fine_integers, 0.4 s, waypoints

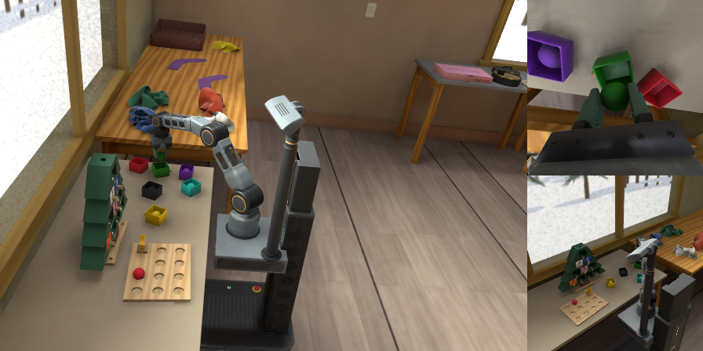R 480 -354 118, 0 0 -100, 92 38 0, 40. Base. Camera 221 1678 1261, -11 -85 -51, -99 5 13
48021,-35370,11799,-17437,-26126,-27,4031,0,0,0

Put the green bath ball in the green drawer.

48018,-35387,10849,-17444,-26137,-7,3817,8,0,-1
